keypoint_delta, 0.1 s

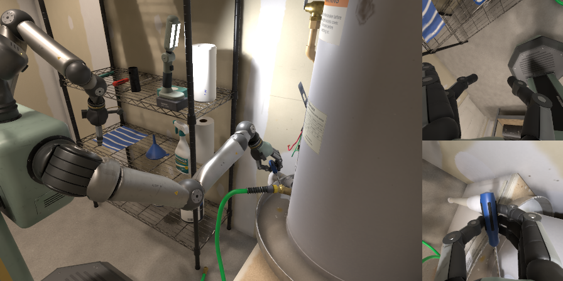R 270 670 987, 58 81 11, 81 -58 0, 18, tips 0 -20 145, 23 14 145, 0 15 146, -23 13 145. L -457 515 980, -22 95 21, 37 28 -89, 55, tips 0 37 145, 23 -101 131, 0 -35 146, -23 -101 131. Camera 1355, 0 48 88, 100 0 0

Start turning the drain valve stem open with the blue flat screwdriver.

R520488494474511492453535492t500529485i500486495m500485494r500490496 L500500499501501496498498504t500500500i500498498m500500500r500497498
